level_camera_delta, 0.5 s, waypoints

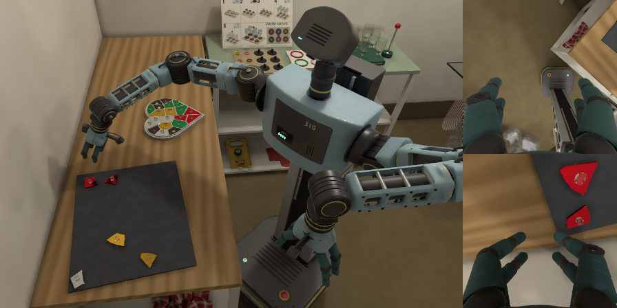R -473 912 925, -37 93 4, -11 0 -99, 41, tips 18 -29 131, 19 28 131, -19 28 131, -19 -28 131. L 197 710 405, 0 100 0, -71 0 70, 112, tips 19 66 131, 19 -66 131, -19 -66 131, -19 66 131. Base. Camera 995, 3 70 72, 100 -4 0

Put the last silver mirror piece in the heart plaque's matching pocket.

R500499500500500500501i500500500m500499500r500500500 L501500500500500500500 B496495663
